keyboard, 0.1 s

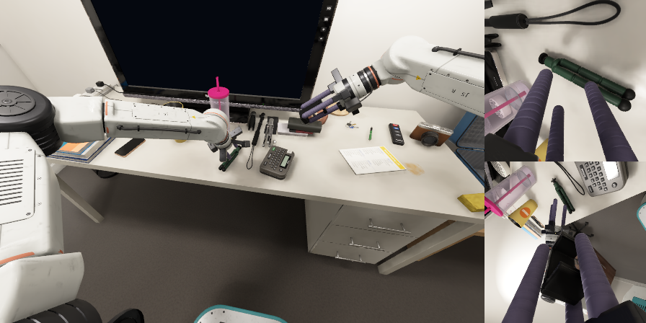R 204 318 517, -73 67 13, 66 74 -7, 41. L -56 538 593, 13 85 51, 2 51 -86, 50. Camera 600, 0 72 70, 100 0 0

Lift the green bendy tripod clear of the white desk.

R> d1 i3 q2 x9 L> r1 s1 k2 q3 l1
